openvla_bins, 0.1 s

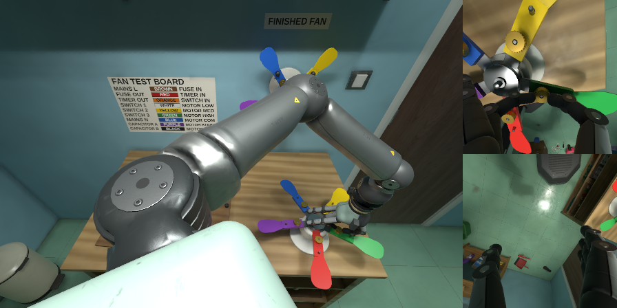R 538 324 132, 0 74 67, -44 -60 66, 126, tips 0 -75 145, 23 74 147, 0 74 147, -23 74 147. L 365 260 697, -5 72 70, 92 31 -24, 17, tips 0 20 129, 23 -103 129, 0 -14 129, -23 -101 131. Base. Head 64 42. Camera 783, 0 -74 -67

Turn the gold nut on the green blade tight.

128 128 128 128 128 128 255 128 128 128 128 128 128 128 128 128 128 128 128 128 128 128 129 159 158 4 128 128 128 128 128 128 128 128 128 128 128 128 128 128 128 128 128
